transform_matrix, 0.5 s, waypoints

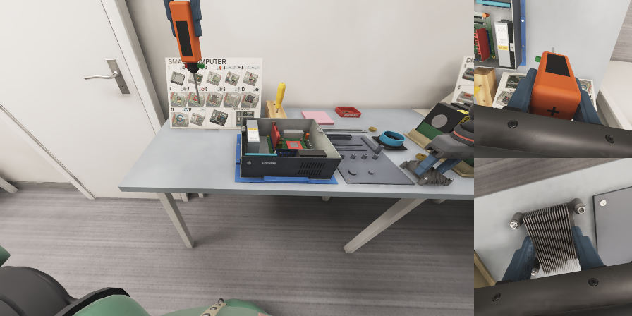R 577 -544 27, 0 0 -100, -11 99 0, 48. L 581 192 373, 0 -1 -100, 1 100 -1, 42. Base. Camera 141 10 394, 74 11 -66, 15 -99 0
right matrix: -0.993 -0.114 -0.004 0.577 -0.114 0.993 0.001 -0.544 0.003 0.002 -1.000 0.027; gripper: 0.048
left matrix: -1.000 0.007 0.004 0.581 0.007 1.000 -0.005 0.192 -0.004 -0.005 -1.000 0.373; gripper: 0.042
base: 0.000 0.000 0.000

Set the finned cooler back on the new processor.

right matrix: -0.994 -0.114 -0.003 0.577 -0.114 0.994 0.001 -0.543 0.003 0.002 -1.000 0.041; gripper: 0.042
left matrix: -1.000 0.007 0.004 0.581 0.007 1.000 -0.007 0.192 -0.004 -0.007 -1.000 0.374; gripper: 0.032
